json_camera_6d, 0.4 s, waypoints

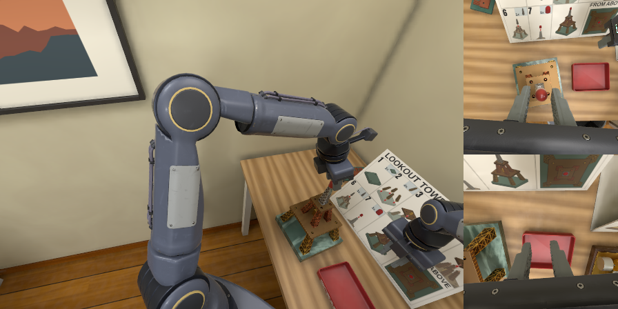R 445 287 587, 0 71 71, 37 66 -66, 26. L 291 76 599, 34 63 69, 12 70 -70, 30. Base. Camera 801, 0 -71 -71
{"right": {"position": [0.445, 0.287, 0.587], "rotation": [0.931, -0.259, 0.258, 0.366, 0.658, -0.659], "gripper": 0.026}, "left": {"position": [0.291, 0.076, 0.599], "rotation": [0.932, -0.322, -0.164, 0.119, 0.703, -0.701], "gripper": 0.030}, "base": [0.000, 0.000, 0.000]}

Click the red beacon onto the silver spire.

{"right": {"position": [0.445, 0.287, 0.587], "rotation": [0.931, -0.260, 0.257, 0.366, 0.657, -0.659], "gripper": 0.026}, "left": {"position": [0.244, 0.066, 0.543], "rotation": [0.931, -0.332, -0.153, 0.134, 0.700, -0.701], "gripper": 0.070}, "base": [0.000, 0.000, 0.001]}
